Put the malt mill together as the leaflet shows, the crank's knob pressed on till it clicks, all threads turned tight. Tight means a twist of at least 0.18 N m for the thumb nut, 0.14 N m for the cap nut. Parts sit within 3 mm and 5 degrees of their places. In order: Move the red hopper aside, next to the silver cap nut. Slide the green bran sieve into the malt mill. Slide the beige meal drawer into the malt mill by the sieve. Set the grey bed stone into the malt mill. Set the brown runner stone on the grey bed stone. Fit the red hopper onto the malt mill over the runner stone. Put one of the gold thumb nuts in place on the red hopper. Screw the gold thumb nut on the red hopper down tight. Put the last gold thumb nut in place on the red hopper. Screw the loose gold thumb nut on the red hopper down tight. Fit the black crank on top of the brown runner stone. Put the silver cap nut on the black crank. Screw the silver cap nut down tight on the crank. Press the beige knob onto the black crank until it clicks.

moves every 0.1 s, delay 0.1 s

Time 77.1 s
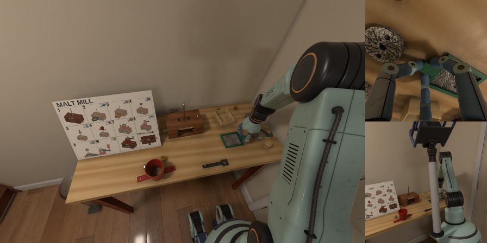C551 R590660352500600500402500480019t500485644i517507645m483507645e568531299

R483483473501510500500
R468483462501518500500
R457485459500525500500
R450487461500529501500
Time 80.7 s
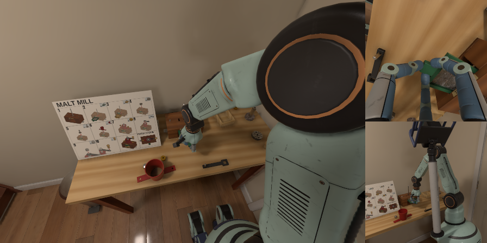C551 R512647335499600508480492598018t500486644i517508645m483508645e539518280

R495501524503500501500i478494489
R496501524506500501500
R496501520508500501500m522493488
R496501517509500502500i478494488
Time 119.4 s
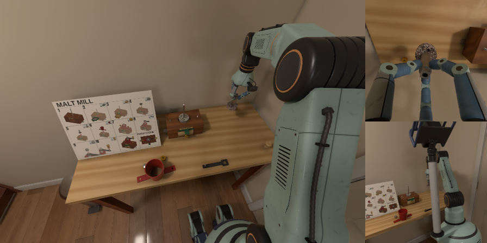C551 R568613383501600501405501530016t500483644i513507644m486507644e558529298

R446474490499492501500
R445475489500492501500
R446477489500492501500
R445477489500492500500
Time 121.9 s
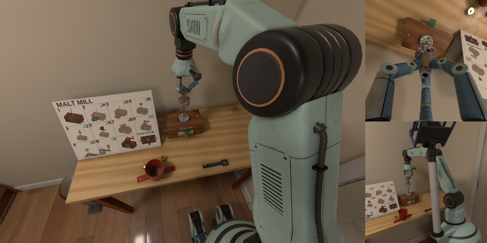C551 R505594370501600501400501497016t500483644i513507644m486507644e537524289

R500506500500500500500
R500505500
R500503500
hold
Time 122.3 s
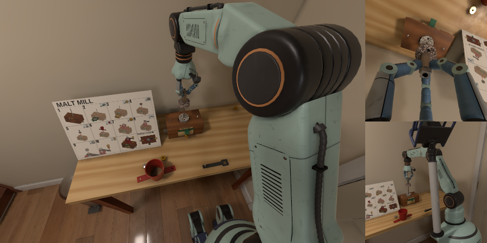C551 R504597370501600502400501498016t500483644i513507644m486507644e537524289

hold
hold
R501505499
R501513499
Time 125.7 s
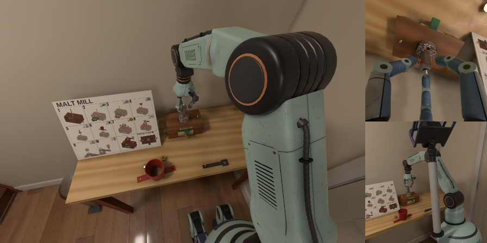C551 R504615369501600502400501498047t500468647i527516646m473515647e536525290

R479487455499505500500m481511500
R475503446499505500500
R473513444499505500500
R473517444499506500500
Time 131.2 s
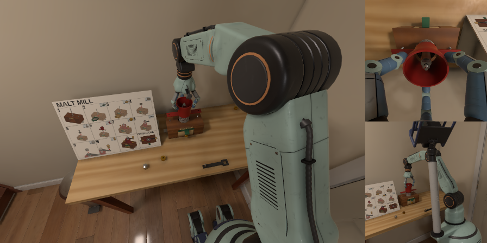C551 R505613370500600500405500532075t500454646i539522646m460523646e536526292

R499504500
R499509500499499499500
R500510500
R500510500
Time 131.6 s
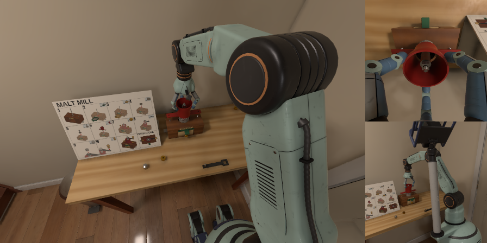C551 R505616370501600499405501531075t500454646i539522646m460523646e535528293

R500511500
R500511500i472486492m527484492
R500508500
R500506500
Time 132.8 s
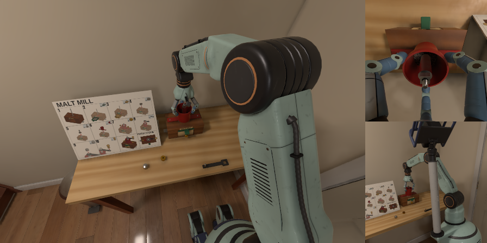C551 R505624370501600499405501531075t500454646i538523646m459523646e534530296

R500504499
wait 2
R500501500t500516497i479488494m522489495
Rt500505499i493496499m508496499
Rt500499500i501501500m499500500
Rt500497500i503502500m497501500
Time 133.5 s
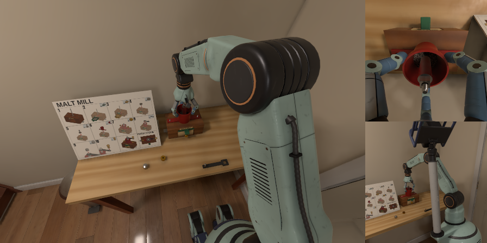C551 R505625370501600500405501531079t500452646i540524646m458524646e534530296

Rt500495500i504502500m496502500
Rt500490500i510505500m492505500
Rt500493500i508504500m494504500
Rm497502500
Ri501501500
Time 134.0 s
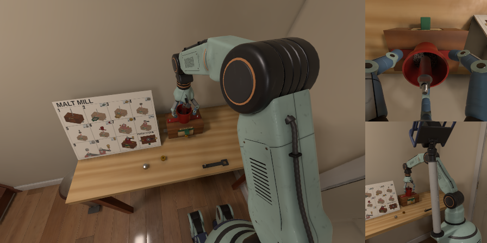C551 R505626370501600499405501531096t500443646i548528646m451528646e534530296

hold
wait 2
R500490500
R499480497t500506500i495497500m506497500
R491476482t500512500i489493500m511494500
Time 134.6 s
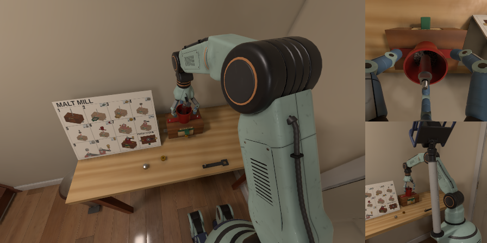C551 R504621370501600500405501531094t500445646i548528646m452527646e535528294

R482477466t500512500m511494500
R476483454t500511500i490494500m511494500
R474492449t500511500i490494500m510494500
R473501447t500511500i490494500m510494500
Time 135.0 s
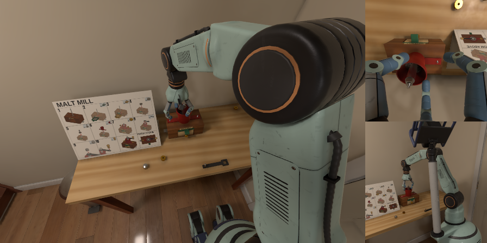C551 R496614354501600500405501531067t500458646i537521646m464521646e535521285

R472509447t500511500i490494500m510494500
R474520451t500502500i499499500m501500500
R476530455t500506499i492495498m508496498
R481540463500500501500t500504500i496498500m504498500
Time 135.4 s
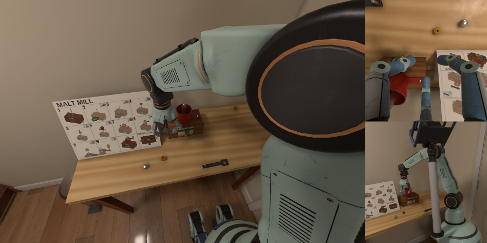C551 R483622329501600500405501531046t500469646i527515646m473515646e533516274

R486547472
R491548482i497499500m502499500
R495542491t500510497i487492495m513492495
R498531497t500503499i496497498m504497498
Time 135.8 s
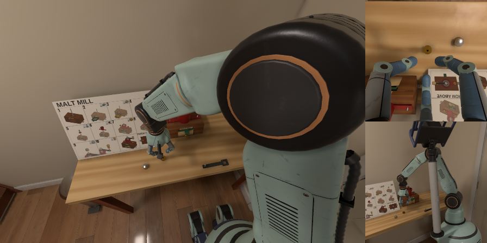C551 R479642321501600500405501531031t500475646i520512645m480512645e526520278

R500522499t500508497i491495496m509495496
R500511500t500495502i507504503m493504503
R500503500i507504503
hold
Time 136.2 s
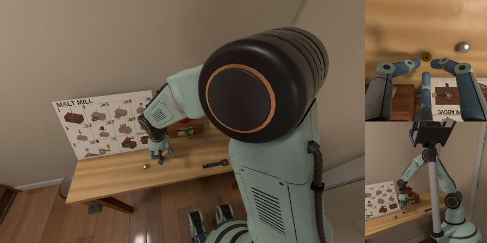C551 R479648320500600500405500531031t500475646i520511645m480511645e524523280

hold
R500513501
R499525501
R499526501
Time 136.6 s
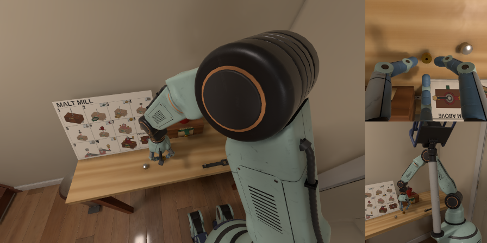C551 R478654321500600500405500531036t500474646i523513646m477513646e521525283

R500521500t500505500i496498500m504498500
R501515500
R500509500
R500504500t500503499i496498499m505497499
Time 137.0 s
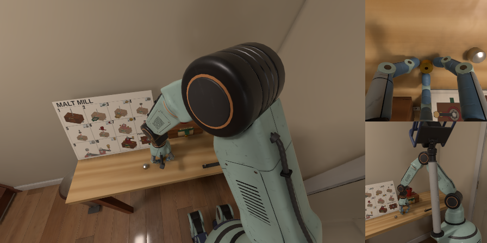C551 R478661321500600500405500531028t500478646i519511646m481511646e519529286

Rt500499500i501500500m501500500
R500500500t500500501i500500501
Rt500511501i491495501m508495501
hold
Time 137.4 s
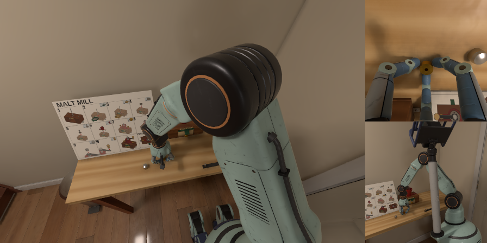C551 R478661321500600500405500531023t500481647i518510647m483510647e519529286

Rt500503498i496498498m504497498
Rt500506494i490495492m510494492
Rt500511492i485491489m516491489
hold
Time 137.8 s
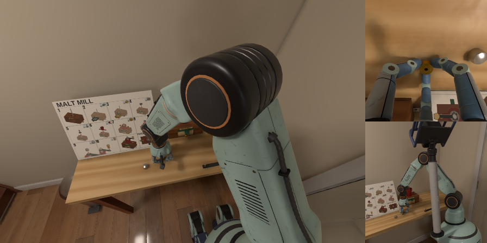C551 R479661321500600500405500531019t500482646i516509646m485509646e519529286

hold
Rm514492492
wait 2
R500488500
R500475503
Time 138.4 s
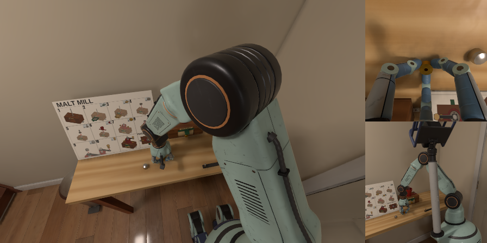C551 R479659321500600500405500531019t500482646i516509646m485509646e520528285

R502462513500501500500
R504453525500502500500
R506454538500504500500
R508461548500505500500
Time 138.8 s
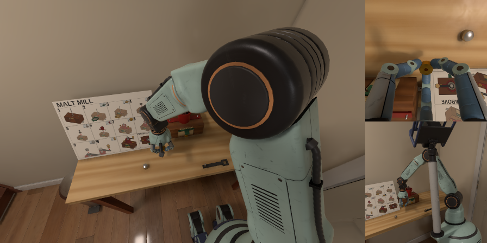C551 R480640331500600501406500534019t500482646i516509646m485509646e526522282

R509470555500505500500
R509477560500505499500
R509489557500505499500
R508499551500505500500
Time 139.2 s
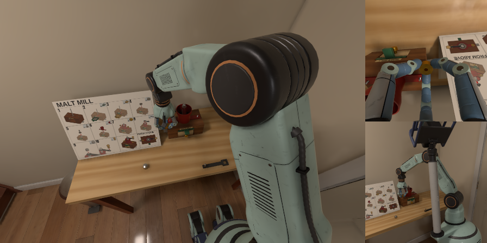C551 R483630353500600500409500541019t500482646i516509646m485509646e527526288

R505509535501503500500
R503513518501502500500
R501510507501501500500
hold
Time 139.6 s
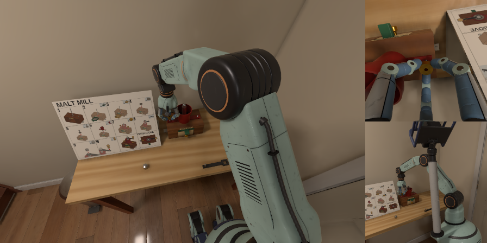C551 R486634366500600500411500545019t500482646i516509646m485509646e525535298

hold
hold
R500502500
R500504500
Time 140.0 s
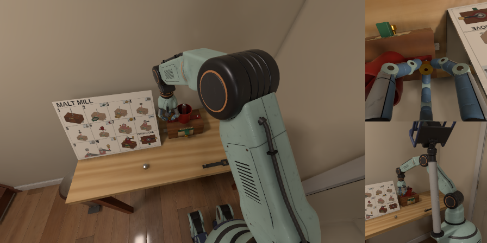C551 R486635366500600500411500545019t500482646i516509646m485509646e525535298

R500505500
R500505500i487491493m514491492
R500505500
R500504500500501501500
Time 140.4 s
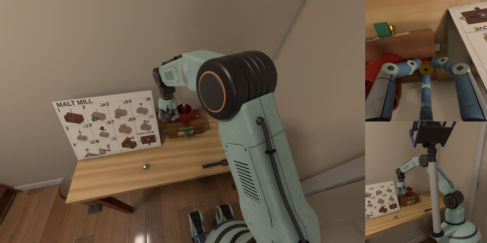C551 R486637366500600500411500545019t500482646i516508646m485508646e525536299

R500504500500506500500
R500505500500513500500
R500505500500525500500
R500504500500536500500
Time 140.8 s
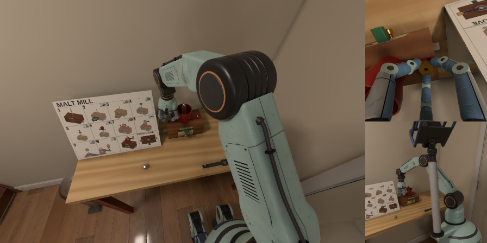C551 R486637367500600501422499563019t500482646i517507646m487509645e525536299

R500504500500540500500i484494492m511491493
R500504500500539500500
R500504499499525500500
hold
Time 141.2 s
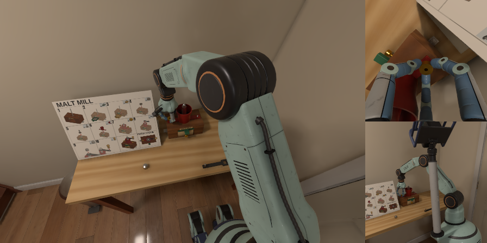C551 R486638366500600501463500593019t500482646i516509645m485508645e525536299

R500500499i487491493m514491493
hold
R500500499500500500500t500508497i490493495m511493495
Rt500503499i496498498m504498498
R500499500t500499500i501501500m499500500
Rt500497500i502502500m497501500
R500500500500499500500t500495500i504502500m496502500
R500500499500496500500t500491500i507504500m492504500
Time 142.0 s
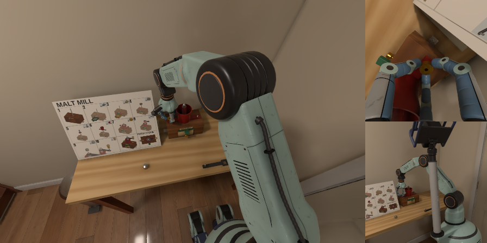C551 R486638367500600500463500593025t500480646i518511646m482510646e525536299

R499499499500490500500t500494500m494504500
R499499499500478500500t500492500i508504500m493505500
R499500497500468500500t500494501i506503501m495504501
R500500495500463500500t500490501i509505501m491505501
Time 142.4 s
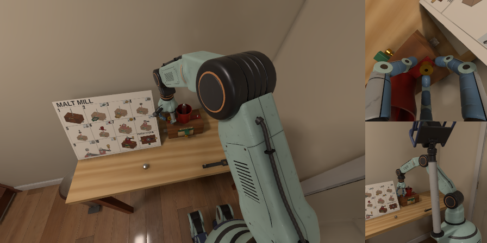C551 R486637366500600500442500581043t500470646i526515646m475515646e525536298

R501500493500464500500
R501500492500474500500t500495500i505503500
R502500491500485500500
R506500490500494500500
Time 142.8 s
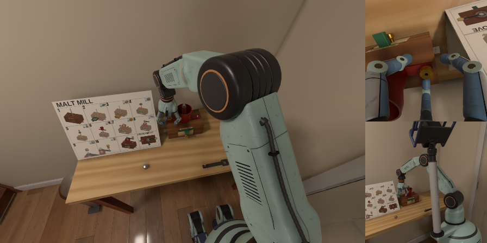C551 R486638363500600500412500547060t500462647i533519647m467519647e526533296

R510501488
R510501488
R507501488m504498499
R502500487m507496499
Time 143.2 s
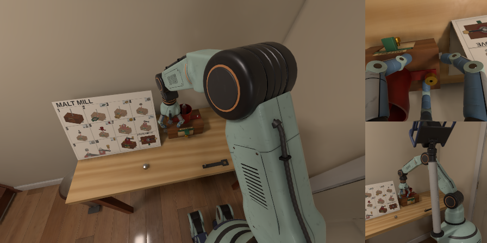C551 R489638358500600501411499545065t500462647i533519647m461522648e528530293

R497500487m509496498
R492500489m511498498
R488500493m511499498
R485500498m509501499
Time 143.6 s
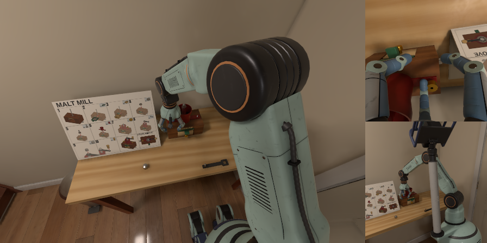C551 R489638354500600501411500545062t500462647i533519647m462514646e528528291

R484501502m508506500
R487502508m503511502
R492503512m498514503
R497503514m493515504
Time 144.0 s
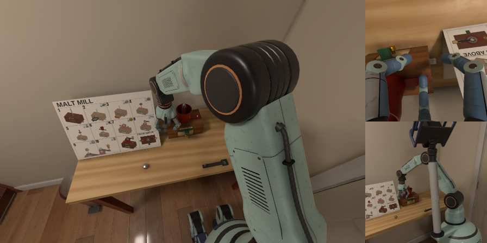C551 R483637355500600501411500545051t500462647i533519647m479510643e525531293

R503502514m488514504
R508502511m487511503
R511501508m490507501
R512500502m493502501
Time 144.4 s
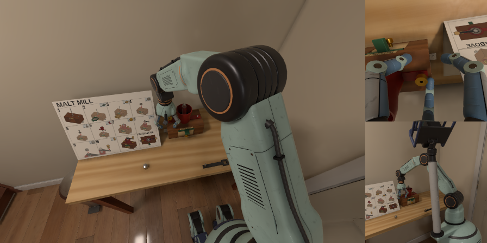C551 R485638360500600500410500545063t500462647i533519647m469528647e526532295

R511500497m496498500
R509500493m498496500
R507500489m501494500
R502500487m505491500
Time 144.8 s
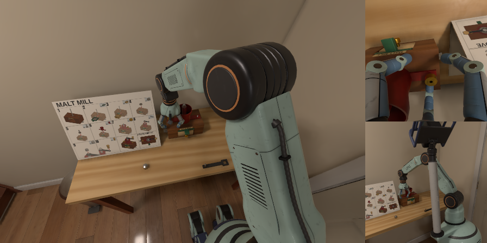C551 R489638358500600501411499545069t500462647i533519647m460532647e528530293

R498500487m509489499
R493501488m513487498
R488501491m518489498
R485500496m518491498
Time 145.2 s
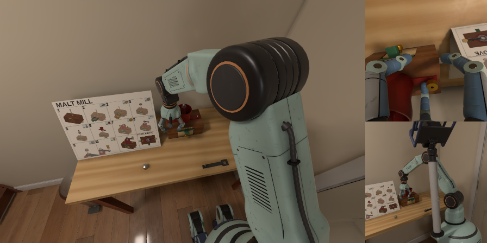C551 R488638354500600501411500546067t500462647i533519647m456516647e527528291

R485500502m514498498
R487501508m510505500
R491502511m503509501
R497502513m497511503
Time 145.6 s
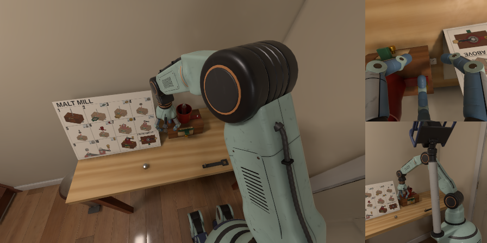C551 R483638355500600501411500545051t500462647i533519647m477506642e525531293

R502502513m492513504
R507502511m487514505
R511502509m482512505
R514502504m482509504
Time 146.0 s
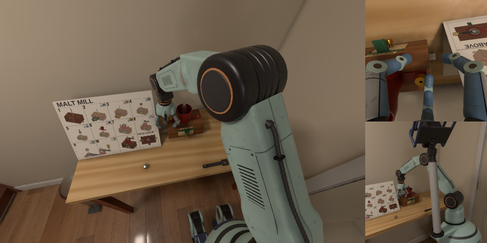C551 R484638359500600501411499545053t500462647i533519647m482520644e525532295

R514501498m484501502
R511500493m490496501
R508501490m496492500
R502501488m501490500
